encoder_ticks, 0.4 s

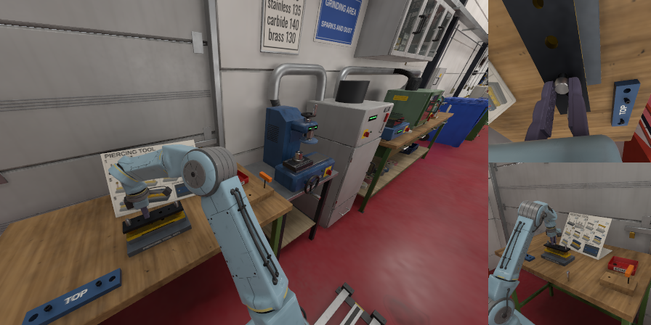R joints -1 35 32 82 -42 80 -78, 591 191 123, 3 0 -100, -100 0 -3, 17. Torso joints 450. Base. Camera 16 134 585, 73 -49 -48, -56 -83 0
2040,2442,2407,2976,1565,2958,1162,17,450,0,0,2048

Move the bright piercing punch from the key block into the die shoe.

2040,2448,2405,2990,1568,2933,1176,0,450,0,0,2048
